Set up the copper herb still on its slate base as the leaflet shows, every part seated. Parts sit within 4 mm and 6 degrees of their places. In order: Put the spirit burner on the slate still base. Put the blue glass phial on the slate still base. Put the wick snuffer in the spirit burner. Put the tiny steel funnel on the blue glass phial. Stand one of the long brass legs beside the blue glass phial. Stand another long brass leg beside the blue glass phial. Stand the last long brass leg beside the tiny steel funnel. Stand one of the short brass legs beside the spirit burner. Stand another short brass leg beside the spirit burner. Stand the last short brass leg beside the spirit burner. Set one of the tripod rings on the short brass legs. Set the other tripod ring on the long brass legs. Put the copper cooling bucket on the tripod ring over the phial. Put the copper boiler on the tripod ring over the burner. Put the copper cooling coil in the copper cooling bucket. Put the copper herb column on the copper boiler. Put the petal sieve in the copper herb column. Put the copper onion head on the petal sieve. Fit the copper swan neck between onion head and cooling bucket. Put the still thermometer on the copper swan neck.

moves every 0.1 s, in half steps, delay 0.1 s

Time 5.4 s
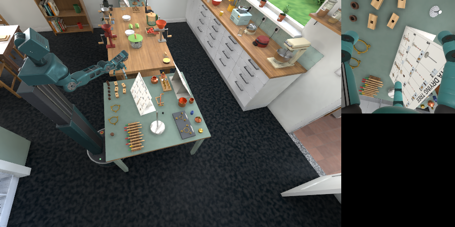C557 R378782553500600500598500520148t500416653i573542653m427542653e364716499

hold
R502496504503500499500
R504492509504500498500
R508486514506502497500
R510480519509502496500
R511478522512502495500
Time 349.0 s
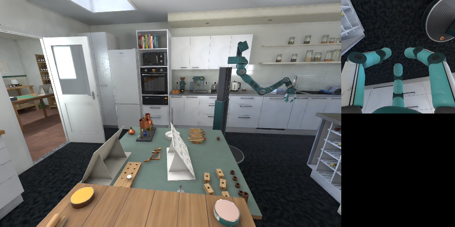C518 R844594661499600500439499579030t500476652i520511652m480512652e780570694

B551497437
B554497435
B556496432
R498500498 B559496427
B561495425
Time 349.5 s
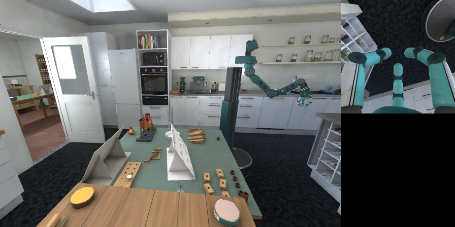C518 R840594603499600500462499592030t500476652i520511652m480512652e787570656

B563495424
B566495421
B567495420
R498500498 B569494416
R496500498500502500500 B570494413
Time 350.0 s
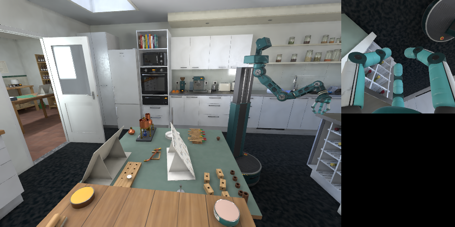C518 R821595549499600501487499599030t500476652i520511652m480512652e783570610

B572494413
B573494413
B574493410
B574493409
B575493409
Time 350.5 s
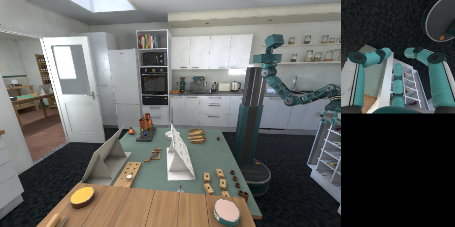C518 R780595491499600501520499598030t500476652i520511652m480512652e763570561

B575493410
B575493410
B575493410
B575493411
B575493411
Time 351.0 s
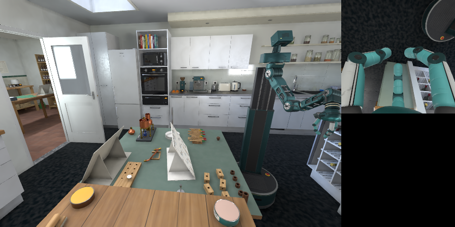C518 R714595446500600501554499584030t500476652i520511652m480512652e728570521

B575493412
B573494414
B572494416
B571494417
B570494417
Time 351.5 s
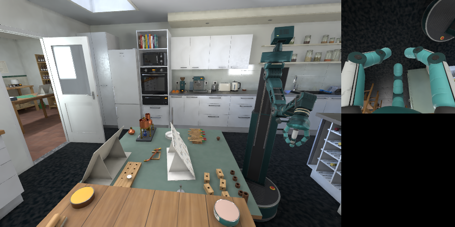C518 R646595428500600501578499563030t500476652i520511652m480512652e682570495

B568494420
B566495423
R500498502 B564495426
B562495428
B560496430
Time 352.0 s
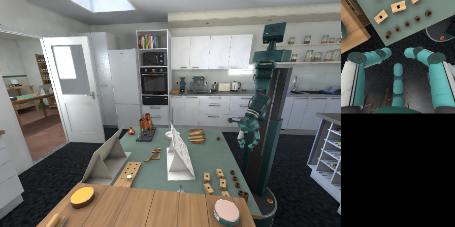C518 R583595431500600501592499538030t500476652i520511652m480512652e636570485

B558496434
B556497436
B553497439
B550497443
B547498445
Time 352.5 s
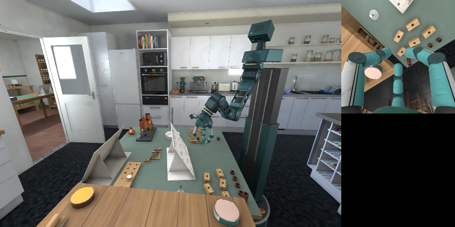C518 R533595447501600501599499515030t500476652i520511652m480512652e597570487

B544498450
R502498500 B541498453
B538499456
B535499462
B531499465
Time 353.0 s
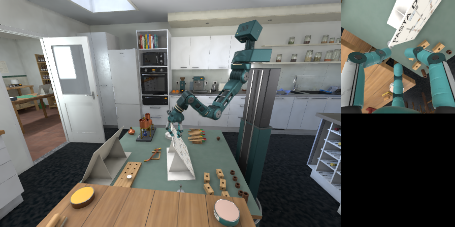C518 R504595464501600501600499500030t500476652i520511652m480512652e569570494

B528499468
R504498500 B524500473
B520500477
R504500499 B516500480
B513500483
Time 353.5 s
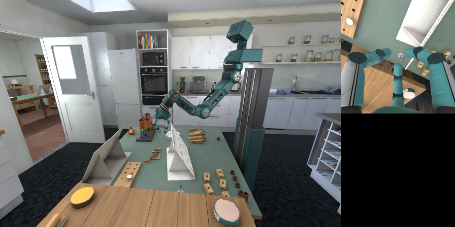C518 R486595476501600500600499490030t500476652i520511652m480512652e554570500

R502500498500498502500 B510500488
B506500492
hold
R502498498
hold
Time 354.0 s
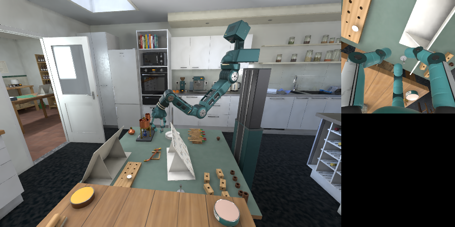C518 R482595479500600500599500489030t500476652i520511652m480512652e551570501

hold
hold
hold
hold
hold
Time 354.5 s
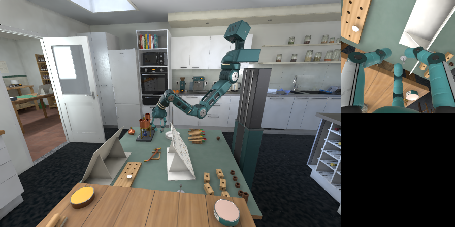C518 R482595479500600500599500489030t500476652i520511652m480512652e551570502

hold
R510502487500496500500
R520508470500492500500
R535514446500488500500
R550518426500482500500
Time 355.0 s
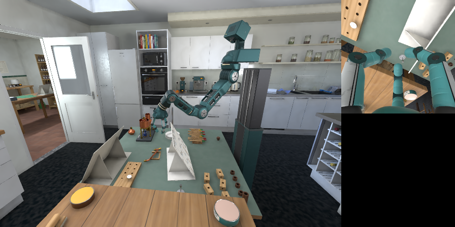C518 R486596474500600500600500493030t500476652i520511652m480512652e554572499

R560520411500478500500
R564524407500478500500
R562526407500478500500
R562532409500476500500
R559542413498476500500
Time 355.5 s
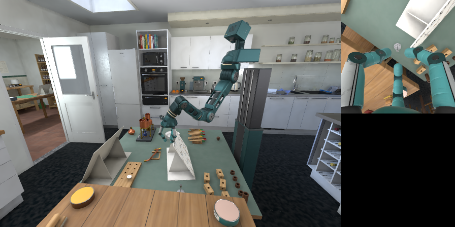C518 R503603448500600501599500516030t500476652i520511652m480512652e564575491

R555554418498478500500
R547570429498478500500
R540586440500476500500
R532598456500476500500
R522604467498478500500
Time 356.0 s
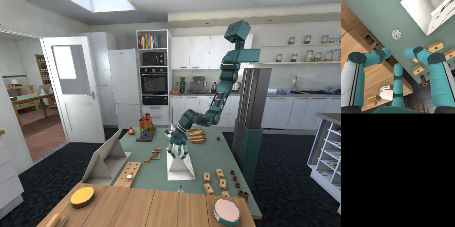C518 R513621433500600501594500533030t500476652i520511652m480512652e572578487

R515606480498478500500
R508600487498480500500
R505578493498484500500
R502552496498490500500
R498524500498494502500
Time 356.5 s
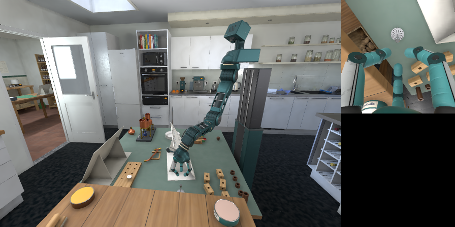C518 R515643430501600501588499547030t500476652i520511652m480512652e573579488

R498508502
hold
hold
R500502500
R500510500e500510500
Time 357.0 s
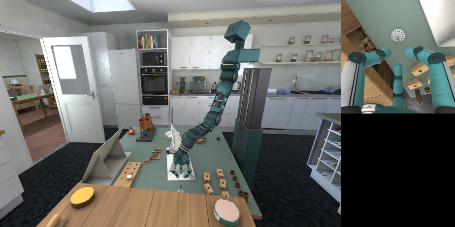C518 R515644430500600500587500548030t500476652i520511652m480512652e573579488

R500526500e500526500
R500540500e500540500
R500546500e500544500
R500538500e500542500
R500520500e500526500
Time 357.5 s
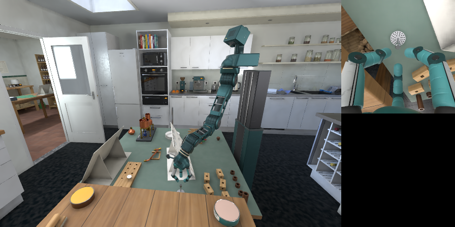C518 R515653430500600500587500548030t500476652i520511652m480512652e573588488

R500506500
hold
hold
hold
R500512500
R500524500
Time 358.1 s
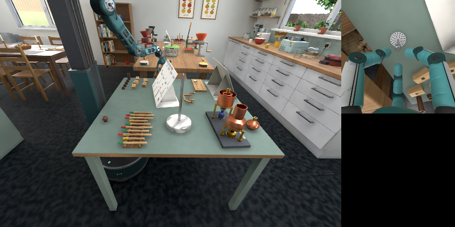C534 R480621614500600500420500439030t500476652i520511652m480512652e431556548

R502534499
R502538501t500502500i498499500m502499500
R502536501t500502499i496498498m504498498
R500526500t500511496i486492493m514492493
R501514498t500501500i499499500m502499500
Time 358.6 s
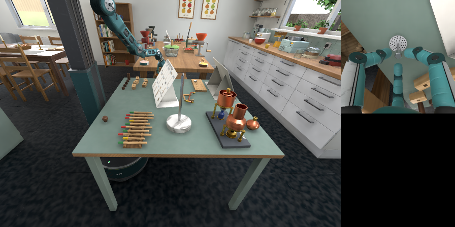C534 R481631614500600500420500439020t500480651i515509650m485509650e433554550

Rt500508497i490494495m510494495
R500500500t500508497i490494495m510494495
Rt500511495i487492492m513492492
Rt500517491i481489487m520489486
Rt500519489i478487484m522487484
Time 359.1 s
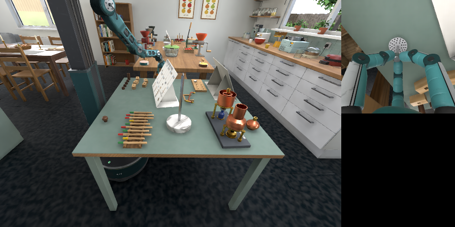C534 R481631614500600500420500439008t500485650i509505648m490506648e433554550

Rt500519489
hold
hold
R500496500
R500484500e500484500
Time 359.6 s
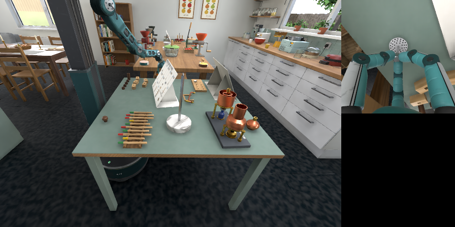C534 R481631614500600500420500440007t500485650i509505648m491505648e433554550

R500466500e500466500
R500450500e501456498
R499444498e499458496
R499448498e499456498
R500450500e500454500
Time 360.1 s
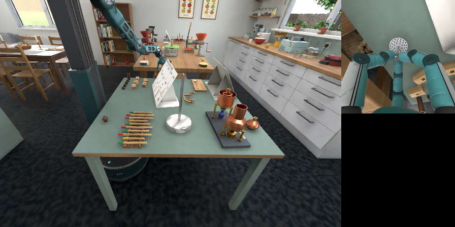C534 R481619614500600500420500440007t500485650i509505648m491505648e432544549

R500454500e502454501
R500460500e501452502
R500474500e503456505
R500488500e503474503
Re502494501
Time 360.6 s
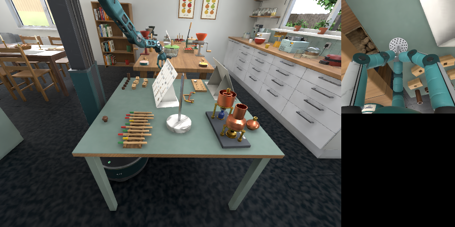C534 R481611614500600500420500439007t500485650i509505648m491505648e433534550

Rt500520488i480487485m521487484
hold
hold
R501484498499504502500i480487484m521487484
R501464498499508502500i480487485m520487485
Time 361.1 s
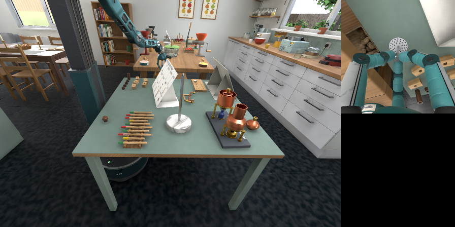C534 R481610614500600500420500440007t500485650i509505648m491505648e433534550

R501436496500512500500i480487485m520487485
R502414492500516500500i480487485m520487485
R505396489500518500500i480487485m520486485
R507388483500520500500i480487485m520486485
R509390475500520500500i480487485m520486484
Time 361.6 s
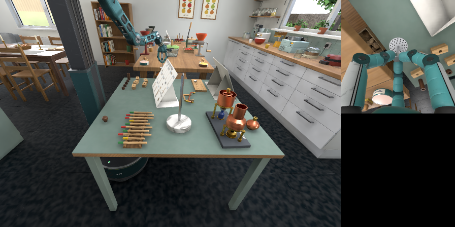C534 R482588612500600501412500452007t500485650i509505648m491505648e431537547

R513392466498520501500i480487485m520486484
R520398456498520501500i480487485m520486484
R526404445498522501500i480487485m520486484
R529416431498522501500i480487485m520486484
R534428420498522501500i480487485m520486484
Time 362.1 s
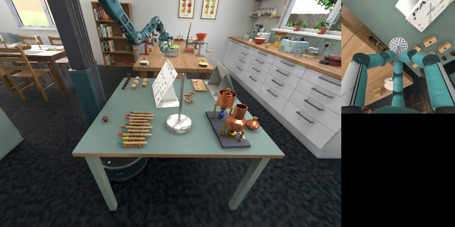C534 R487562598500600501404500471007t500485650i509505648m491505648e435536546

R538444409500520500500i480487485m520486484
R542456402500520500500i480487485m520486484
R543464398498520501500i480487485m520486484
R543466398498520501500i480486485m520486485
R541470403498520501500i480486485m520486485
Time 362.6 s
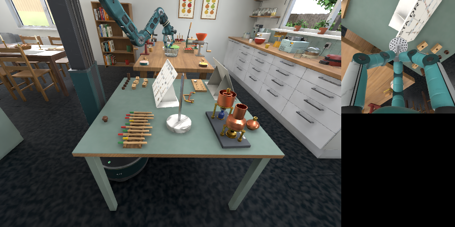C534 R496552575500600501401500486007t500485650i509505648m491505648e442537538

R537474411498518499500i480486485m520486485
R529480431498514499500i480486485m520486484
R519486453500510500500i480486485m520486484
R510492478i480486484m520486484
R504496493498502499500i480486484m520486484
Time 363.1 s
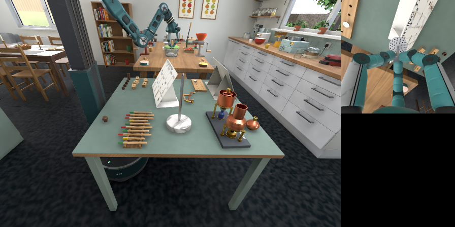C534 R503547560500600501400500498007t500485650i509505648m491505648e447536533

Ri480486484m520486484
Ri480486484m520486484
Ri481486484m520486484
Ri481486484m520486484
Ri481486484m520485484 B499500501
Ri481486485m520485484 B497500504
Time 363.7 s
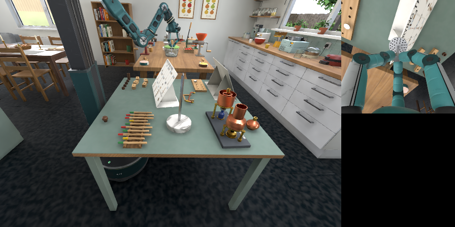C534 R503547560500600500400500498007t500485650i509505648m491505648e447536533

Ri481486485m520485484 B493500509
Ri481486485m520485484 B489500514
R496498501t500521487i481486485m519485484 B485500519
Ri481486485m519485484 B481500523
R496498501i481486485m519485484 B477499528
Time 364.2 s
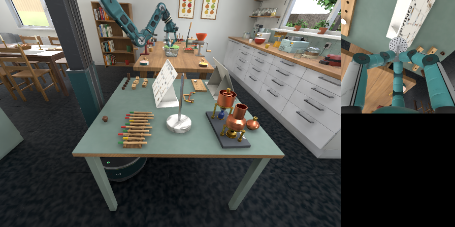C534 R496547564500600500400500493007t500485650i509505648m491505648e439536535

Ri481486485m519485484 B473499533
Ri481486485m519485484 B470499536
Ri481486485m519485484 B467499539
Ri481486485m519485484 B463498545
Ri481486485m519485484 B459498550
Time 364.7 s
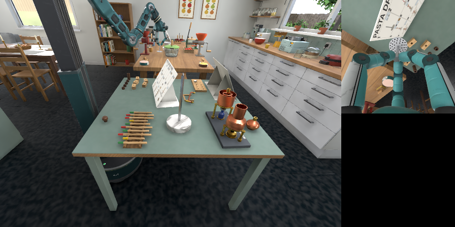C534 R469547576500600500402500479007t500485649i509505648m491505648e418536539

R496498499i481486485m519485484 B456498553
R496498499i481486485m519485484 B453498556
Ri481486485m519485484 B450497561
Ri481486485m519485484 B447497565
Ri481485485m519485484 B444496568
